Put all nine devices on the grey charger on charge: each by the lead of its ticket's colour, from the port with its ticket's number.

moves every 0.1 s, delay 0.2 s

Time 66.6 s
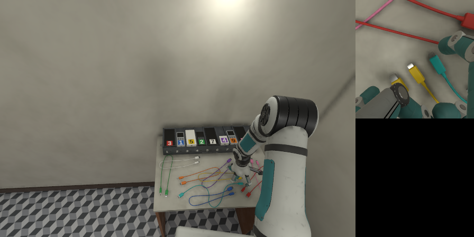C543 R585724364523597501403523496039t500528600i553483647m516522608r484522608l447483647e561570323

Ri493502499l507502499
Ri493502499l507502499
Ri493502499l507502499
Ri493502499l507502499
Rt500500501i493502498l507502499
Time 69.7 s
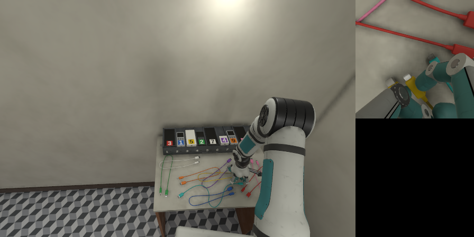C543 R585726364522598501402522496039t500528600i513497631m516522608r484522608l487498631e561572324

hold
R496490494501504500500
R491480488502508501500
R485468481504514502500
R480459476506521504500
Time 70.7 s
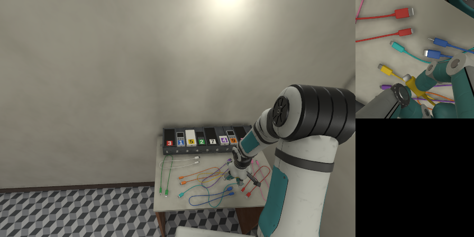C543 R570702351516599505411512545039t500528600i513497631m516522608r484522608l487498631e553551304

R446493488502530509500
R444498490501530510500
R443501491500531510500
R443502493498532510500
R443503493497533510500
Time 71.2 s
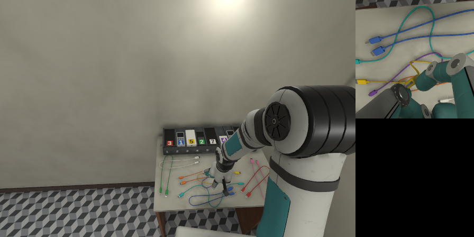C543 R538696343502600505454496589039t500528600i513497631m516522608r484522608l488498631e540544293

R444505493496533510500
R444506493495532510500
R444507493494531509500
R444509493493530508500
R446514492492529507500
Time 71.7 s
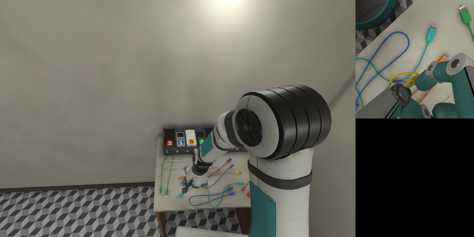C543 R510699340489599501509500600039t500528600i513497631m516522608r484522608l488498631e532545295

R448520492491528505500
R455531491490527503500
R463541490489526502500
R471547490488524500500
R476548490489521499500
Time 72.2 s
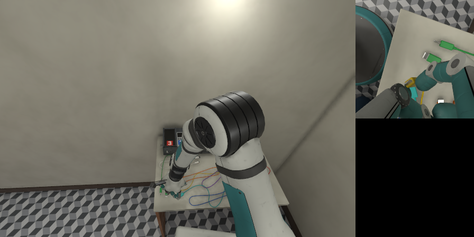C543 R481714335480598492561519577039t500528600i513497631m516522608r484522608l488498631e513558306

R482539491493515499500
R488526494496509499500
R495513497498504500500
hold
hold
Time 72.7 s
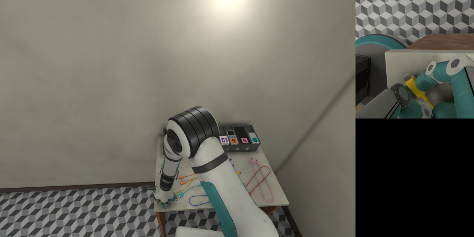C543 R472732332480597485579526556039t500528600i513497631m516522608r484522608l488498631e503574315

hold
hold
Ri497500498l503500498
hold
hold
Ri501500500l499500500
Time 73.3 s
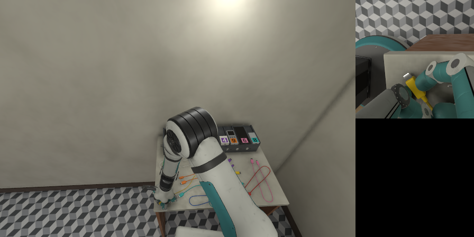C543 R472732332479597485578526557039t500528600i513497631m516522608r484522608l488498631e503574315

hold
Ri501499500l499499500
Ri501498501l499498501
Ri501498501l499498501
Ri502499501l499498501
Ri502499501l498499501
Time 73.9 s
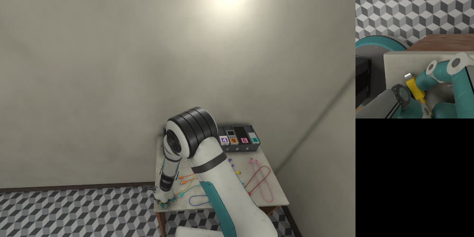C543 R472732332479597485578526557039t500528600i514496632m516522608r484522608l486496632e503574315

Ri502499501l498499501
Ri502499501
Ri502499501l498499501
Rl498499501
Ri502499501
R501498498i504499502l496499502
R501493497
R501487496i504499502l496499502
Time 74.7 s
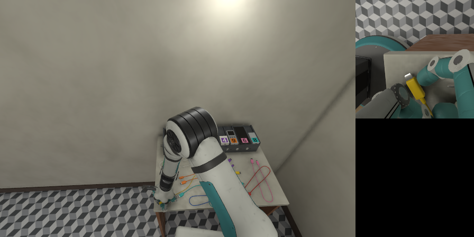C543 R472732332479597485578526557039t500528600i518494634m516522608r484522608l483494633e503574315

R501478494i504499502l496499502
R501473492i504499502
R501481494i504499502l496499502
Ri504499502l496499502
Ri504498502l496499502
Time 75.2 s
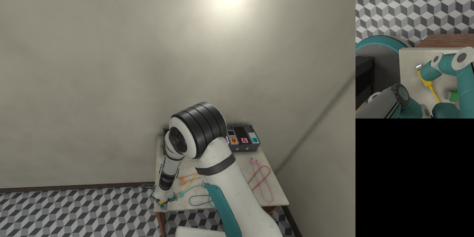C543 R472722329479597485578526557039t500528600i523493637m516522608r484522608l478493636e505567311

Ri504498502l496498502
R501498498500499500500i520493506l480493506
R507495493501494500500i520494506l480493506
R516493490501489500500i521493505l480493505
R534494498503482500500i516495503l484495503
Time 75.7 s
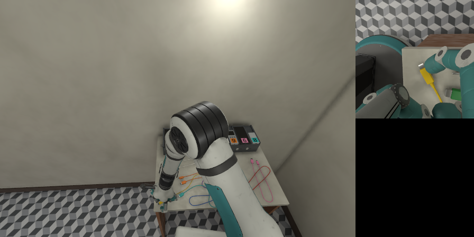C543 R473721329480597484577526558039t500528600i535488642m516522608r484522608l466489641e506565309

R550496510505476501500i511496502l488496503
R556498519506470502500l491497502
R555500522507465502500i503499501
R551500524508461502500
R549499524508459502500
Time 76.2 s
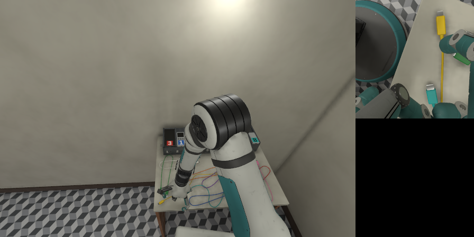C543 R498719334485598485538520590039t500528600i556482646m516522608r484522608l444482646e520562313

R546499524508458501500
R543500523508457500500
R541500523508457500500
R540500523507457499500
R540500522506457498500
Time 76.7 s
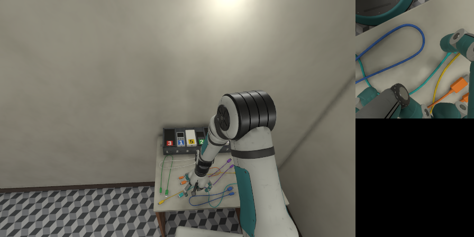C543 R520719346491599489468507594039t500528600i556482647m516522608r484522608l444481646e531562317

R539499522505458498500
R539499523505458497500
R539500524505457496500
R539500525504457496500
R541500527503458495500
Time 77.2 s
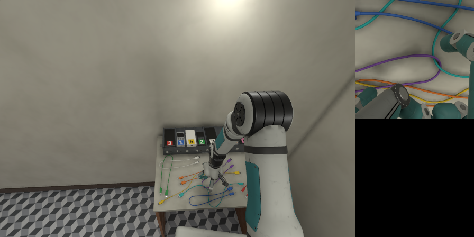C543 R544720360501600497406502534039t500528600i556482647m516522608r484522608l444481646e543564320

R543500529502458493500
R544500532502458492500
R543501537503461492500
R539503539503466492500
R525506532503474493500
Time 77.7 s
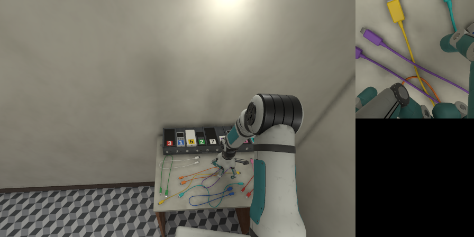C543 R568720378512599506411513457039t500528600i556482647m516522608r484522608l444481646e553570324

R511508523504483495500
R503505511504491497500
R501501503
hold
hold
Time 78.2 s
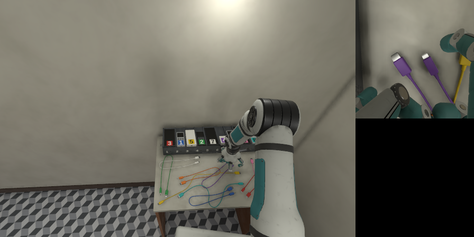C543 R575723388517598515428522434039t500528600i556482647m516522608r484522608l444481646e556575327

Rt500500501
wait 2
Ri495502500l504502500
Rt500500499i498501501l502501501
Ri496501500l502501501
Rt500500501i494502500l506502500
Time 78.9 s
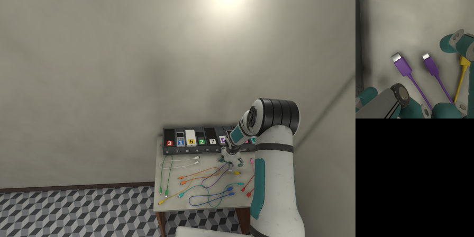C543 R575723388517597515428523435039t500528600i554483647m516522608r484522608l446482646e556575327

Rt500500501
Rt500499500i494502499
Rt500500499i494502499l506502499
Ri494502499l506502499
Ri495502499
